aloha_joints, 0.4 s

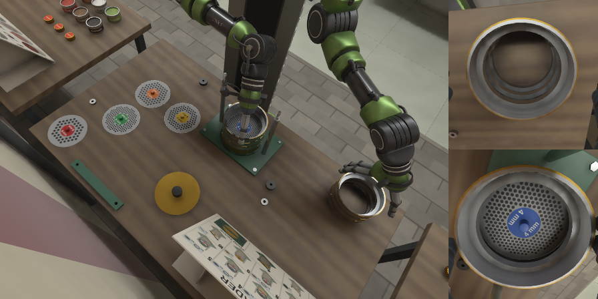R joints -63 -10 103 -33 -69 -121, 296 76 116, 0 2 -100, -99 -16 0, 126, tips 0 -82 141, 12 81 142, -12 81 142. L joints 36 -8 101 -17 -56 -152, 383 473 111, 0 -1 -100, 51 86 0, 126, tips 0 85 140, 12 -84 141, -12 -84 141. Torso joints 751. Base. Camera 788 147 851, -45 -12 -89, -35 93 6
[0.628, -0.143, 1.762, -0.304, -0.986, -2.646, 1.00, 0.000, 0.085, 0.140, 0.012, -0.084, 0.141, -0.012, -0.084, 0.141, -1.094, -0.176, 1.802, -0.575, -1.205, -2.113, 1.00, 0.000, -0.082, 0.141, 0.012, 0.081, 0.142, -0.012, 0.081, 0.142, 0.751, 0.000, 0.000, 0.000]

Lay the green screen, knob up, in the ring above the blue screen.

[0.628, -0.143, 1.762, -0.304, -0.986, -2.646, 1.00, 0.000, 0.085, 0.139, 0.012, -0.084, 0.140, -0.012, -0.084, 0.140, -1.093, -0.176, 1.843, -0.566, -1.240, -2.137, 1.00, 0.000, -0.083, 0.141, 0.012, 0.082, 0.142, -0.012, 0.082, 0.142, 0.752, 0.000, 0.000, 0.000]
